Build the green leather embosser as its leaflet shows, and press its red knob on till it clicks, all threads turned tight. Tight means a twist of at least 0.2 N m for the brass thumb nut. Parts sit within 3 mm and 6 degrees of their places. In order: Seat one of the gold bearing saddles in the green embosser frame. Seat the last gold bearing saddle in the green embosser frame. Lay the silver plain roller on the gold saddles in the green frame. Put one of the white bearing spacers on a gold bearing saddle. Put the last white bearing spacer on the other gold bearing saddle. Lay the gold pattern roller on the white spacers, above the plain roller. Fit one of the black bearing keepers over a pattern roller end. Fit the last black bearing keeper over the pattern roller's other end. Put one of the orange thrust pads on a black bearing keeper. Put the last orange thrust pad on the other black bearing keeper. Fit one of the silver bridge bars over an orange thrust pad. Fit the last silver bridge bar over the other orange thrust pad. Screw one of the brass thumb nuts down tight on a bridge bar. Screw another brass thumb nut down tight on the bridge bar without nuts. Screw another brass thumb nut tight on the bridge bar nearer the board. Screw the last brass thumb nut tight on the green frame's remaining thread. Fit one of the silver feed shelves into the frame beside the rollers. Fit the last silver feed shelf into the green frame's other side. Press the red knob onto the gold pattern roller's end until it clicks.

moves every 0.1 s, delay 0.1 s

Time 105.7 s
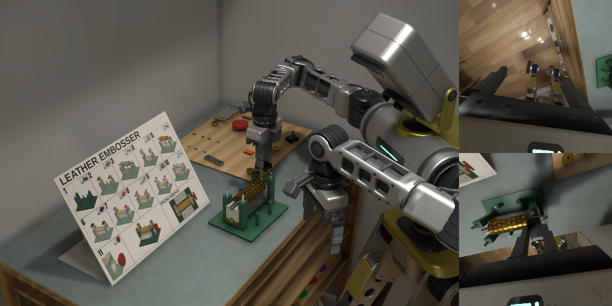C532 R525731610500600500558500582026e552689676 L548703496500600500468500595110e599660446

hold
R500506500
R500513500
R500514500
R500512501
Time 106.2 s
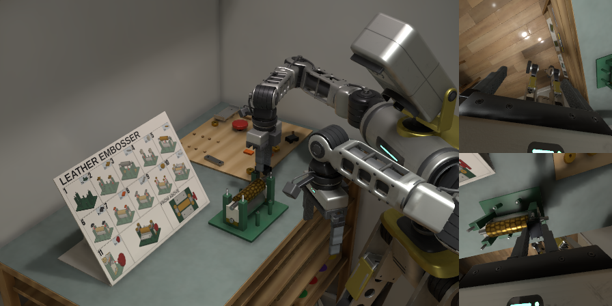C532 R525735610500600500558500582026e552689676 L548703496500600500468500595110e599660446

R500510500
R500510500
R500509500
R500506500
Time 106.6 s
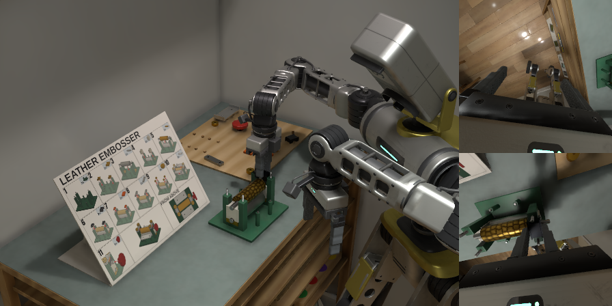C532 R525739610500600500558500582026e553690676 L548703496500600500468500595110e599660446

hold
R500500500
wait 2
R500500500500500500510
hold
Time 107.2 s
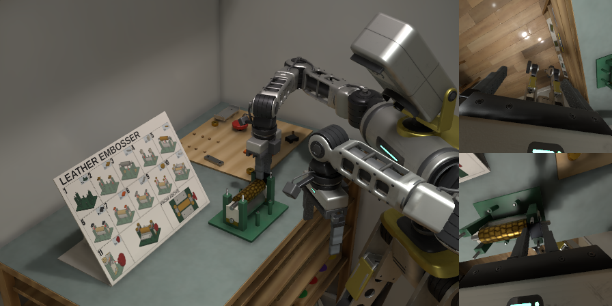C532 R525740610500600500558500582035e553690676 L548703496500600500468500595110e599660446

hold
hold
R500496500
R500488500
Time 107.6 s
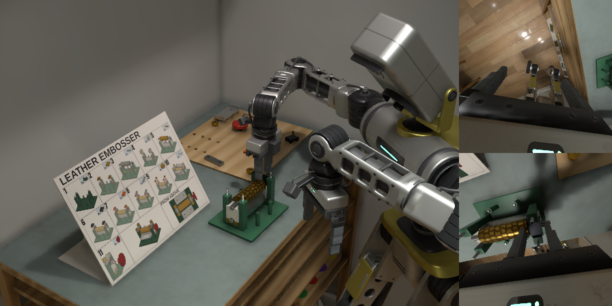C532 R525740610500600500558500582036e553690676 L548703496500600500468500595110e599660446

R501482504500499500500
R504481511500498500500
R508486525500494500500
R514495542500488500500
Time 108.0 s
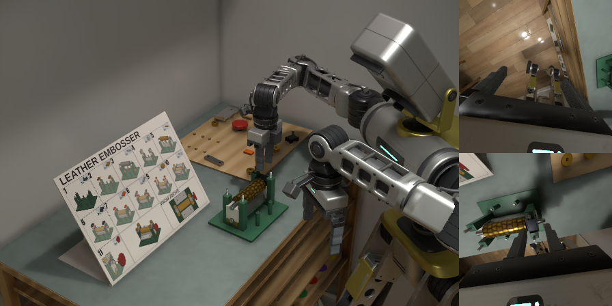C532 R526732616500600500554500584036e559689679 L548703496500600500468500595110e599660446

R518502554500482500500
R520505559500478500500e571499518
R520506560501475500500
R520507560501473500500
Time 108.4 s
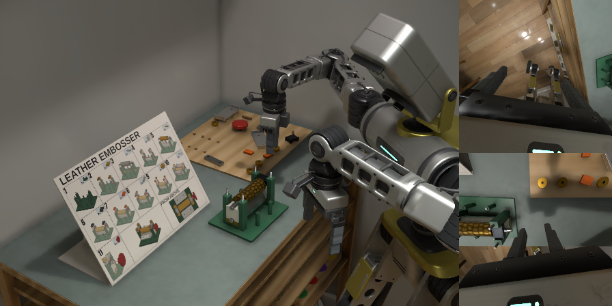C532 R534734641499600499525501597036e589688687 L548703496500600500468500595110e599660446

R521507561501472499500
R520507561500472500500e553503492
R520507560500472500500e544504490
R520507560501472500500e535504490
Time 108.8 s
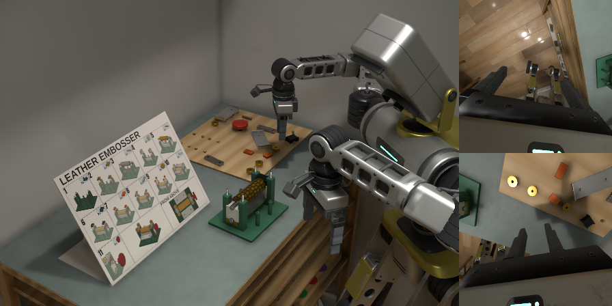C532 R543737667500600499484501599036e613688685 L548703496500600500468500595110e599660446

R519508560501474500500e527503491
R519509560501477500500e519503493
R517513556501480500500
R514518546501485500500
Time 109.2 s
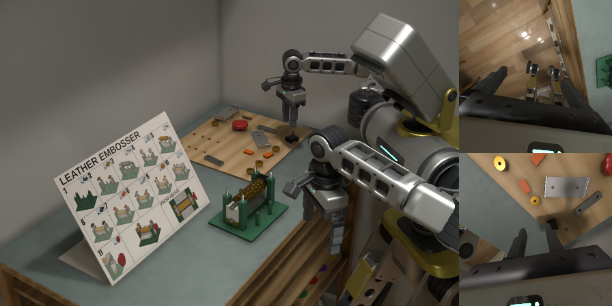C532 R551741693500600499451501587036e623690681 L548703496500600500468500595110e599660446

R510520532501490500500
R504519516
R500515505
R499510501
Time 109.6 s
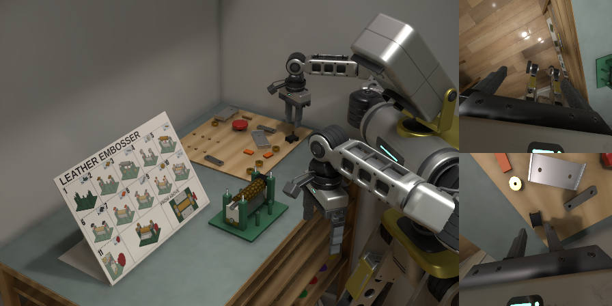C532 R554749702500600499443500582036e623691681 L548703496500600500468500595110e599660446

R500506500
hold
hold
hold
hold
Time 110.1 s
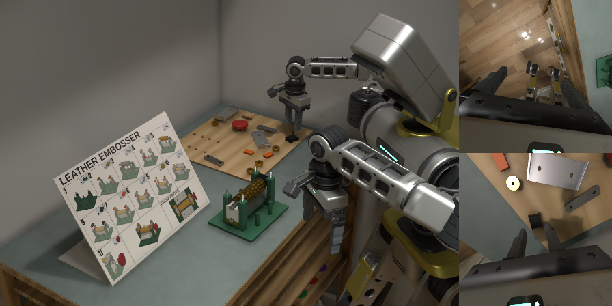C532 R554751702500600500443500582036e623691681 L548703496500600500468500595110e599660446

hold
hold
hold
R499500500
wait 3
R500511500
R499521500e497507501
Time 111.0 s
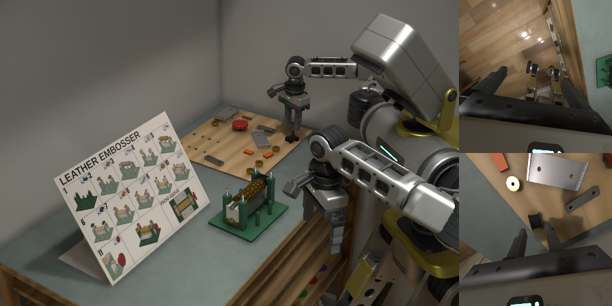C532 R554751702500600500443500582036e623691681 L548703496500600500468500595110e599660446

R499521500e497507501
R500516500501500499500e497505501
R500511500
R500507500500500500500
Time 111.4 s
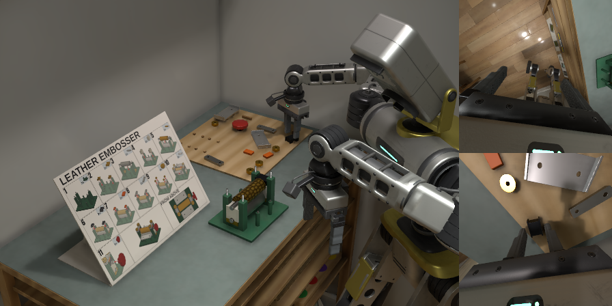C532 R554760702501600500443500582036e622694682 L548703496500600500468500595110e599660446

hold
R501501500500500500463
hold
hold
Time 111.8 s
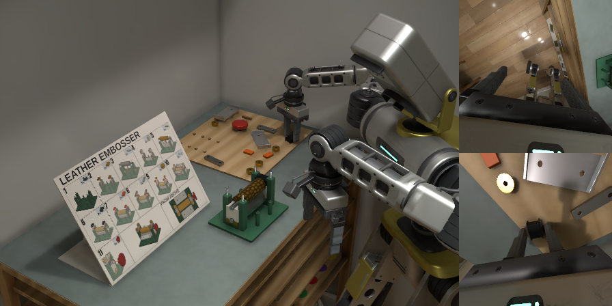C532 R554761702500600500443500582026e622694681 L548703496500600500468500595110e599660446

hold
R500498500
R500490500
R498481496500502500500
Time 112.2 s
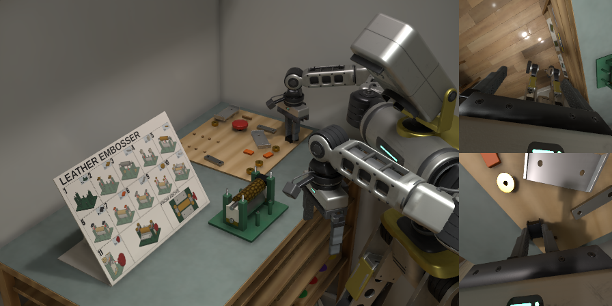C532 R554759702501600500443500582026e622693681 L548703496500600500468500595110e599660446

R492473482500505500500
R485469467500508500500
R480473454500511500500e490497505
R478479447500513500500e482500507
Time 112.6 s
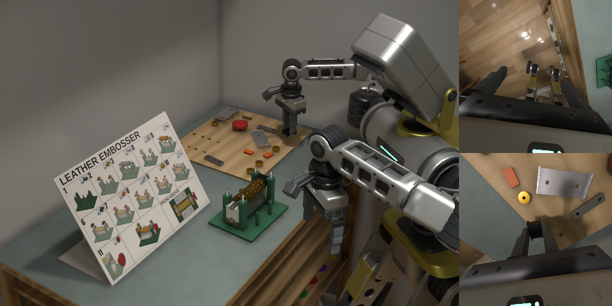C532 R548747689500600501454499589026e620690682 L548703496500600500468500595110e599660446

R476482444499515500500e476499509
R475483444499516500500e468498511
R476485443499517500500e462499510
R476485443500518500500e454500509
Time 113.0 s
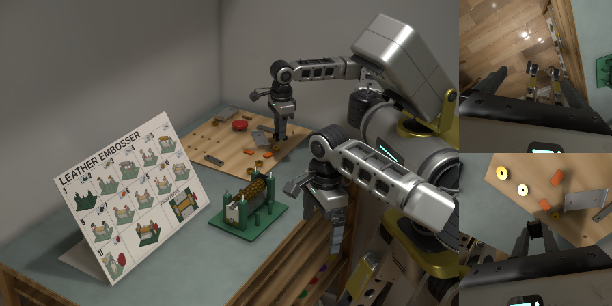C532 R538740664501600500476500597026e606690686 L548703496500600500468500595110e599660446

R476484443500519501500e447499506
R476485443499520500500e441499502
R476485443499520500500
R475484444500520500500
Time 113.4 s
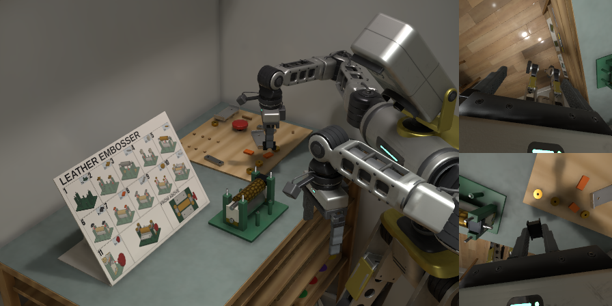C532 R528733639500600500505499600027e580689687 L548703496500600500468500595110e599660446

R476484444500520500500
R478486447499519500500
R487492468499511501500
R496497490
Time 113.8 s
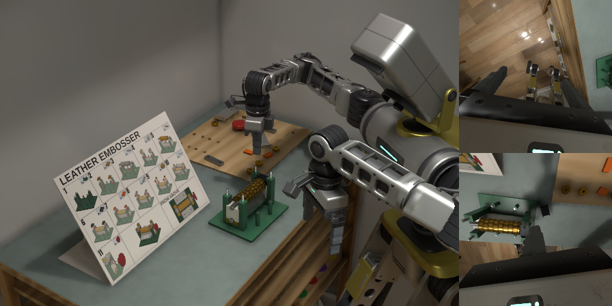C532 R519727618500600501529499596000e556688678 L548703495500600500468500595110e599660446

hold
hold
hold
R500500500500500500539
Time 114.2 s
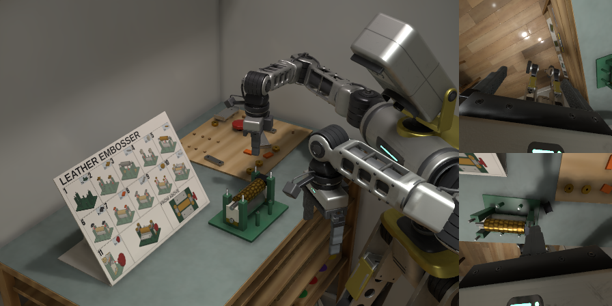C532 R519727618500600500529500596000e556688678 L548703496500600500468500595110e599660446

hold
hold
hold
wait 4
R505503507500498500500
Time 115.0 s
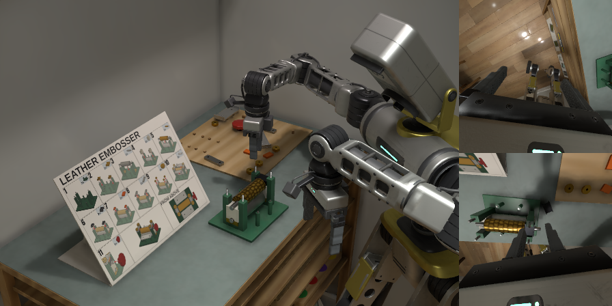C532 R519727618500600500529500596039e556688678 L548703496500600500468500595110e599660446

R509508516500494500500
R513522522500489500500
R514536523500486500500
R510540517500488500500
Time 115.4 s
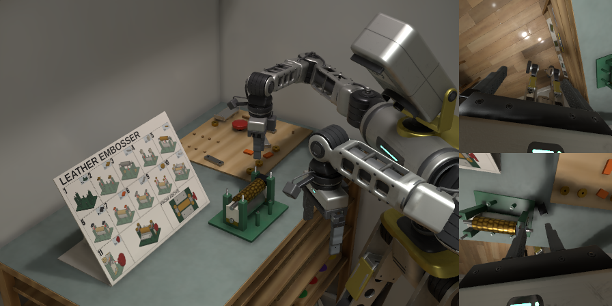C532 R524734625500600500517500598039e568689683 L548703496500600500468500595110e599660446

R504536508500491500500
R501527502
R500518500500499500500
R500511500
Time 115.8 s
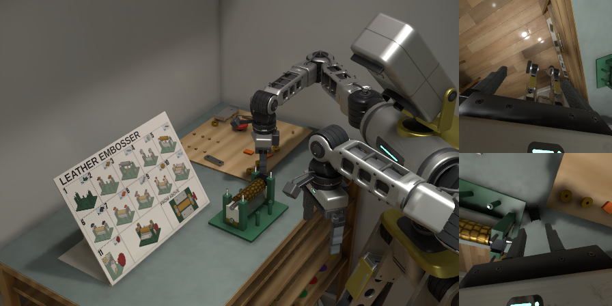C532 R525748629500600500506500600039e571689684 L548703496500600500468500595110e599660446

R500507500
hold
hold
hold
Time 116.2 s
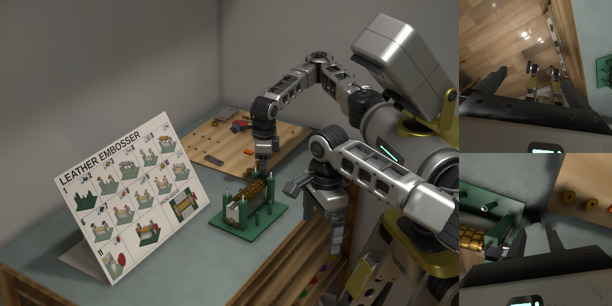C532 R525751629500600500506500600039e571689684 L548703496500600500468500595110e599660446

hold
hold
R500513500500500500496
R500525500
R500525500
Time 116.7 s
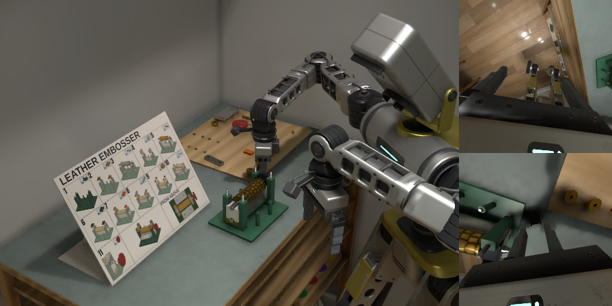C532 R525756628500600500506500600035e570689684 L548703496500600500468500595110e599660446

R500519500
R500512500
R500507500
R501507501
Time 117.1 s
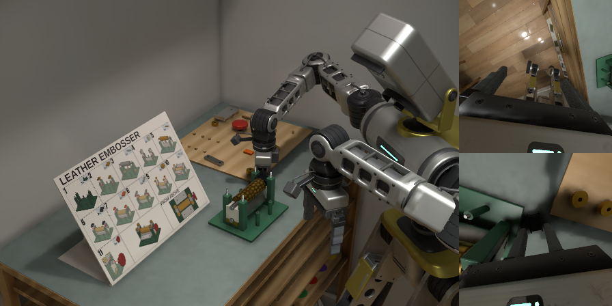C532 R525761628499600498507502600035e569689684 L549703496500600500468500595110e599660446

R501507502502500499465
hold
R502506502
hold
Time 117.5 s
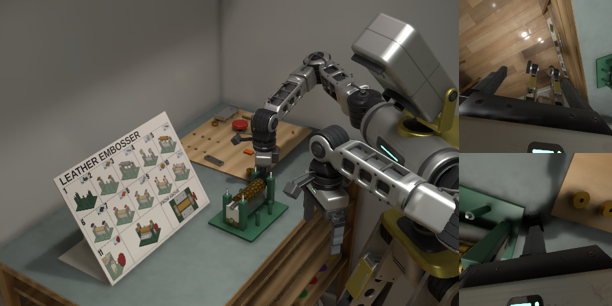C532 R525761628498600497506503600000e570689684 L549703496500600500468500595110e599660446

R502505502
R502498502
R502487502
R500468501502500499500
R500453500
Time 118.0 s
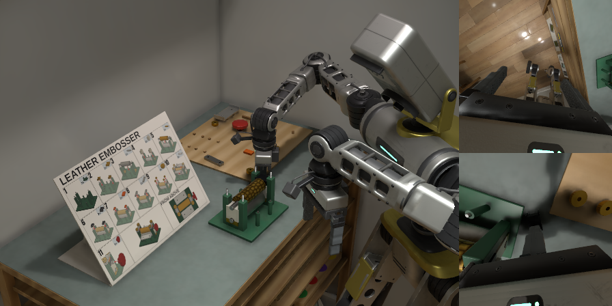C532 R525757628500600499507501600000e570689684 L548703496500600500468500595110e599660446

R499446498500502499500
R498445494500504499500
R492453478501509500500
R485465462501514500500
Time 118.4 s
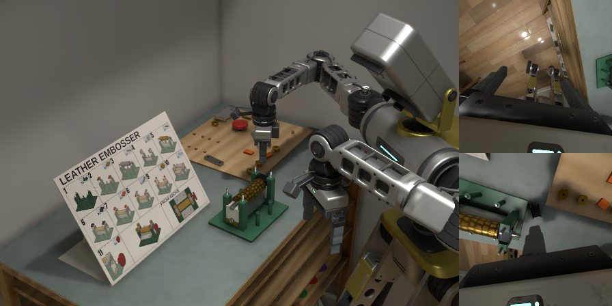C532 R525734626500600500512500599000e565688682 L548703496500600500468500595110e599660446

R480480451500518499500e443496470 Le500500500
R478491446500520500500
R478497444500520500500
R479501444499519500500
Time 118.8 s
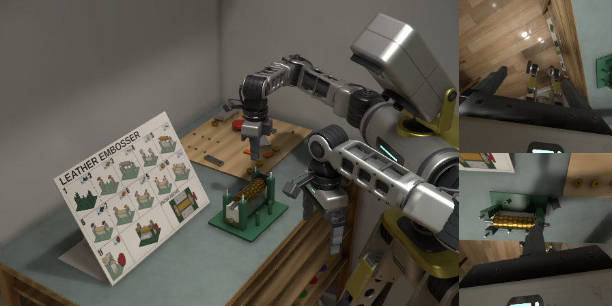C532 R516726605500600501538499593000e541687667 L548703496500600500468500595110e599660446

R480503449499515501500
R482505456500511501500
R487506468500507500500
R492507479499504500500
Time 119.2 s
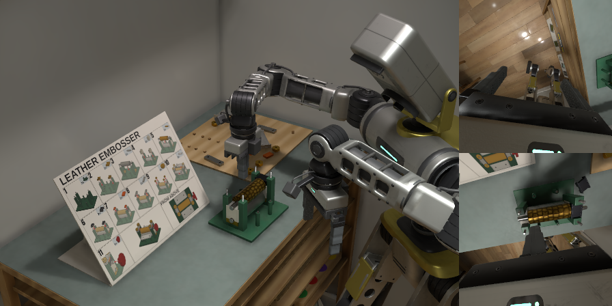C532 R508728584500600501556499583000e528687650 L548703496500600500468500595110e599660446

R496508490
R499507497
hold
R500501500
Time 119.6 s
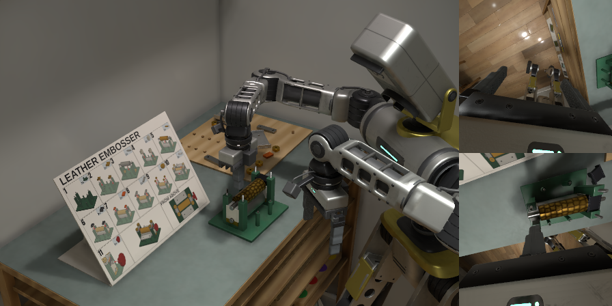C532 R507730580500600500558500581000e527688648 L548703496500600500468500595110e599660446

hold
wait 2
R500500500500500500539
hold
hold
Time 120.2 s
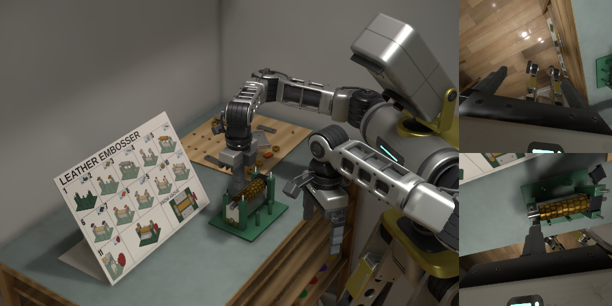C532 R507731580500600500558500581024e527688648 L548703496500600500468500595110e599660446

hold
hold
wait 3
R494497511501500500500
R486495523502501499513
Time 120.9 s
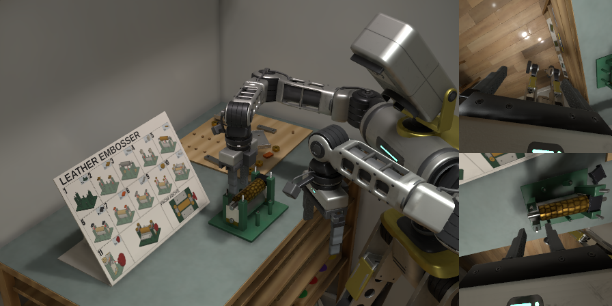C532 R506730581500600501558499581039e527688649 L548703496500600500468500595110e599660446

R478502537504503497500
R474514544505504496500e511501517
R479528537505503496500
R487534524504502498500
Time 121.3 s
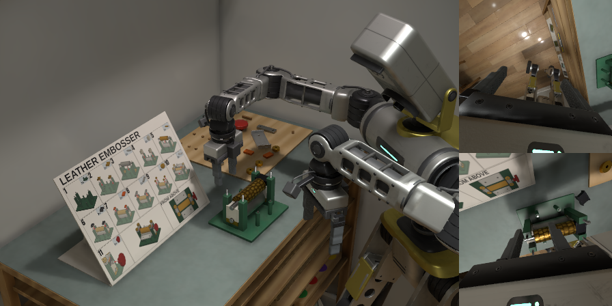C532 R496736598506600506562491578052e531689655 L548703496500600500468500595110e599660446

R495531511502501499500
R499522503
R500513500
R500508500
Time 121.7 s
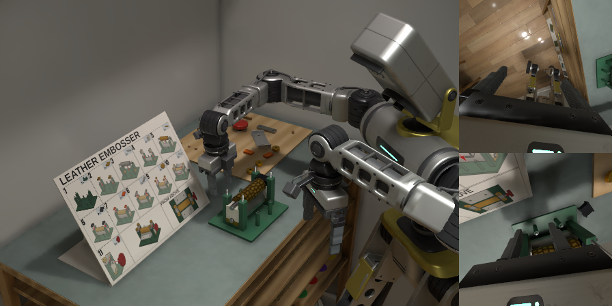C532 R495746601507599508562489578052e531692656 L548703496500600500468500595110e599660446

hold
R500501500
hold
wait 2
R508494506495498496500
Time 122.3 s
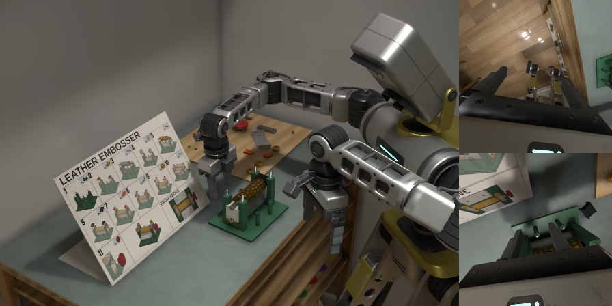C532 R494747601507599508562490578052e531693656 L548703496500600500468500595110e599660446

R517489515489495489487
R528491525482490480500
R535494531477487473500
R536496532478487473500
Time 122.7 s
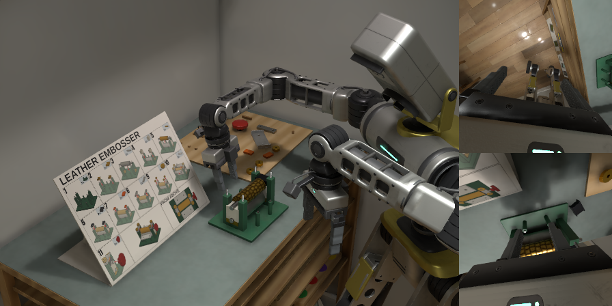C532 R504744608528595490551493586052e540693666 L548703496500600500468500595110e599660446

R533499530482489476500
R522505521490494485500
R511510512497498494500
R505510506
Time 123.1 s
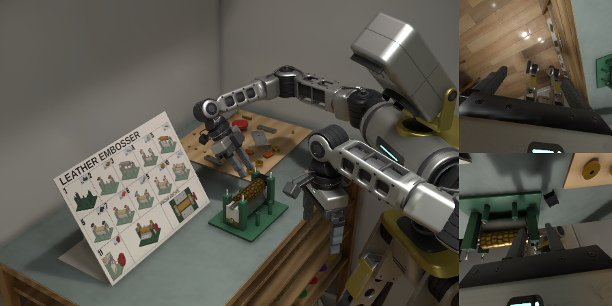C532 R515744619556580476539500592039e546695671 L548703496500600500468500595110e599660446

R502508502
R500504500
hold
hold
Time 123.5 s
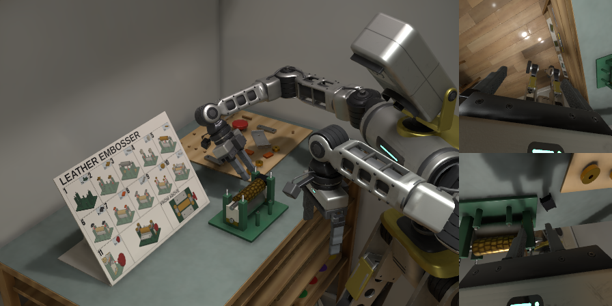C532 R516747620556579477539500592039e546695671 L548703496500600500468500595110e599660446

hold
hold
R500491500
R500482500500501500500
R502479502501507502500
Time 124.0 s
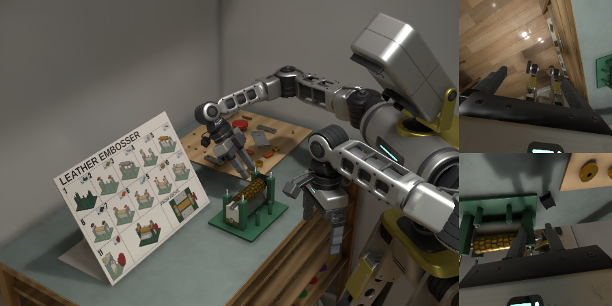C532 R516743620556579476539500592039e546695671 L548703496500600500468500595110e599660446

R504483503502516505500
R506495506505530508500
R506507509509542510513
R506512511512547509500
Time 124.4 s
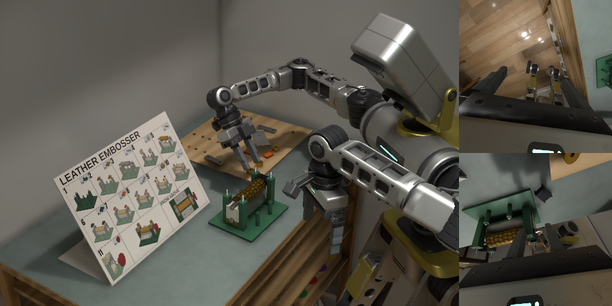C532 R518741623533587464574499567052e561690681 L548703496500600500468500595110e599660446

R506513511513548508500e548489518
R507514512513547505500e539493511
R508515512512542503500
R507517510508527501500
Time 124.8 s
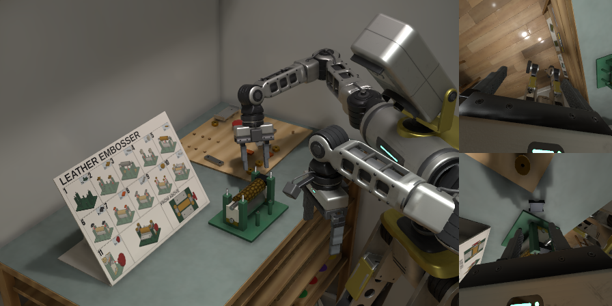C532 R521747628501596471600500505052e578686686 L548703496500600500468500595110e599660446

R505518506504513500500
R502514503
R500509501
hold
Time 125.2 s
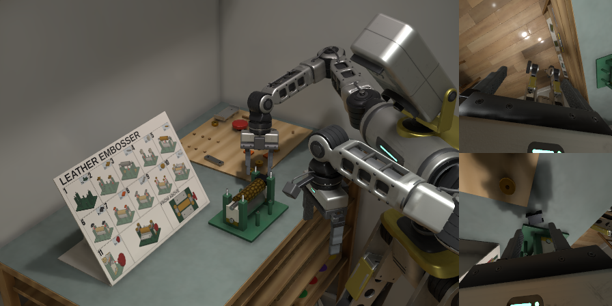C532 R522753630498597474600500493052e580685686 L548703496500600500468500595110e599660446

R500501500
hold
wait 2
R501512500
R501524500
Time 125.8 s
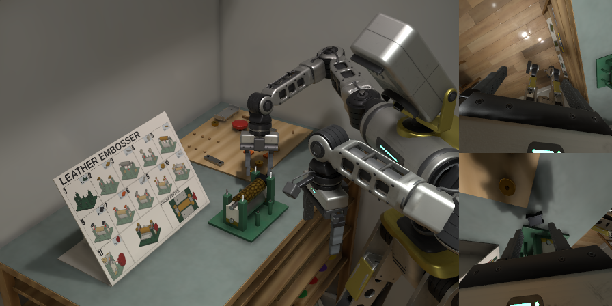C532 R522755630498597474600500493052e580685686 L548703496500600500468500595110e599660446

R500524500
R500518500
R501512500
R500507500
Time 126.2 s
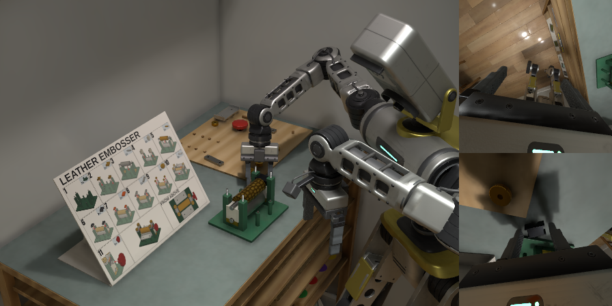C532 R523764630498597474600500493052e577686686 L548703496500600500468500595110e599660446

hold
R500501500500499500460
R500500500500499500460
R500500500500500500460
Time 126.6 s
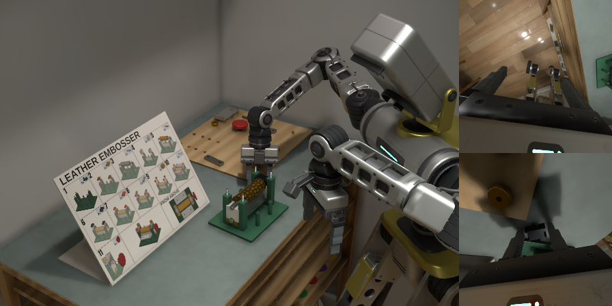C532 R523764630498597474600500494039e577686686 L548703496500600500468500595110e599660446

R500500500500500500490
R500498500500500500490
R499491500500500500490
R496483501
R481484505500497500500
